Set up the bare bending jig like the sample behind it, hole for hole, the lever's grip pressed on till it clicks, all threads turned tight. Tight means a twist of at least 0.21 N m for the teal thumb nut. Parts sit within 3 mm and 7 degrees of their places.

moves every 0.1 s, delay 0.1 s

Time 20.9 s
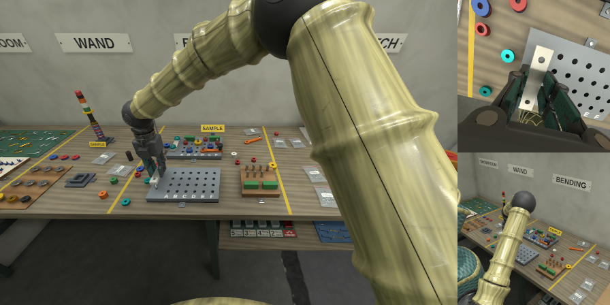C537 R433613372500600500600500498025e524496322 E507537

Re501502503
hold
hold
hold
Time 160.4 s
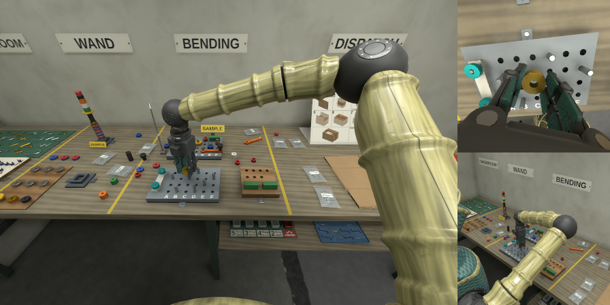C537 R462613376500600500592500461036e571518341 E507537

hold
R500500500
R501502500
R501504500
R500504500
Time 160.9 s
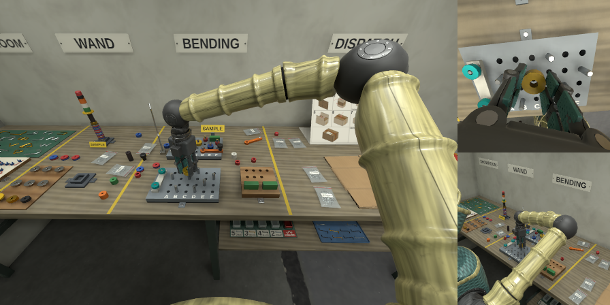C537 R462614376500600500592500461036e571518341 E507537

R500504500
R500505500
R500505500
R500505500
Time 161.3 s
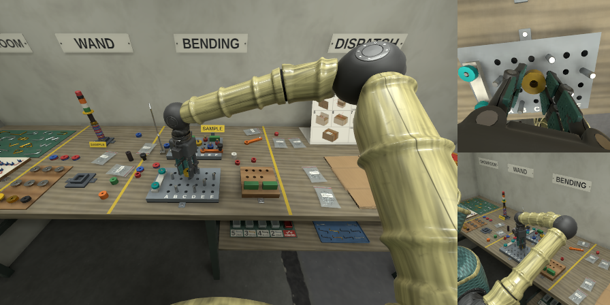C537 R462616376500600500592500461036e571519342 E507537

R499504500
R500504500
R500505500e501505502
R500505500
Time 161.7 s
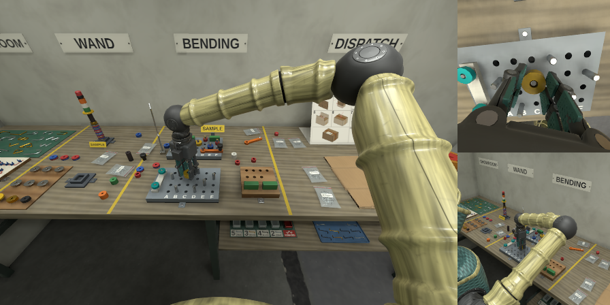C537 R462618376500600500592500461036e571520342 E507537

R500505500
R500505500
R500505500
R500505500
